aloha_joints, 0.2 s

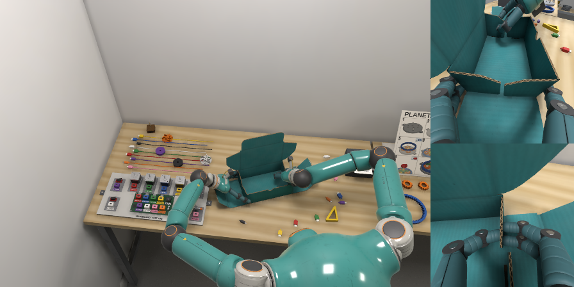R joints 95 50 -93 111 -142 71 11, 567 -111 33, 67 -3 -74, -5 -100 0, 0, tips 0 -8 129, 12 8 131, -12 7 130. L joints 69 54 -58 77 -53 58 -162, 544 96 37, -2 -80 -59, -100 -1 3, 126, tips 0 78 144, 12 -77 145, -12 -74 146. Torso joints 460. Base. Camera -320 407 1406, 63 -15 -76, -26 -96 -3
[1.203, 0.947, -1.016, 1.346, -0.929, 1.017, -2.830, 1.00, 0.000, 0.078, 0.144, 0.012, -0.077, 0.145, -0.012, -0.074, 0.146, 1.651, 0.877, -1.615, 1.939, -2.486, 1.247, 0.190, 0.00, 0.000, -0.008, 0.129, 0.012, 0.008, 0.131, -0.012, 0.007, 0.130, 0.460, 0.000, 0.000, 0.000]

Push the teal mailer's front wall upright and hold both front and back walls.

[1.204, 0.940, -1.017, 1.342, -0.929, 1.021, -2.836, 0.97, 0.000, 0.073, 0.146, 0.012, -0.073, 0.147, -0.012, -0.071, 0.147, 1.653, 0.876, -1.615, 1.937, -2.480, 1.239, 0.181, 0.00, 0.000, 0.001, 0.124, 0.012, 0.001, 0.129, -0.012, -0.001, 0.126, 0.460, 0.000, 0.000, 0.000]
